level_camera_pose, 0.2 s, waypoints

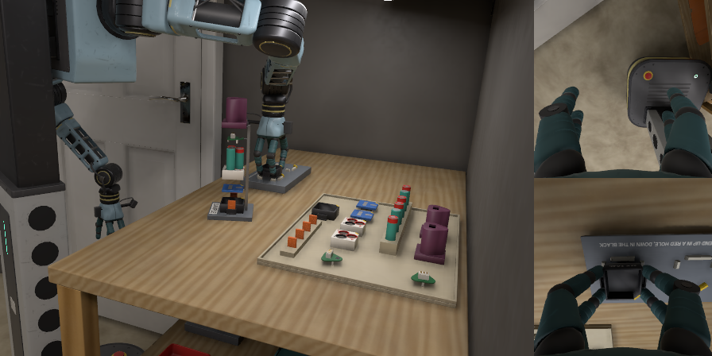R 24 310 1220, 1 100 0, 38 0 93, 46, tips 19 -31 131, 19 31 131, -19 31 131, -19 -31 131. L -475 636 1428, 0 100 0, 64 0 -77, 112, tips 19 66 131, 19 -66 131, -19 -66 131, -19 66 131. Base. Camera 1224, 1 27 96, 100 -5 0
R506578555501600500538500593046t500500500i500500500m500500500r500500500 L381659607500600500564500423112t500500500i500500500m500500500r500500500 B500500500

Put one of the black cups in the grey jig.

R506580555500600500538500593031t500510498i500483496m500483496r500517496
